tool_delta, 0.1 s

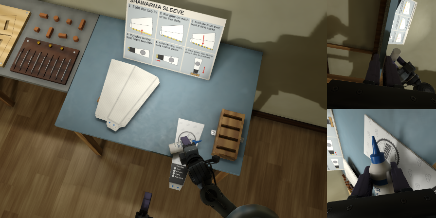R 87 1265 316, -19 70 69, 18 72 -67, 39. L -68 1341 117, 26 0 97, 0 -100 0, 13. Base. Camera 2091, 0 94 35, 100 0 0

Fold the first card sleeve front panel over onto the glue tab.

R492498483498499515462 L500500500500500500500 B500500500
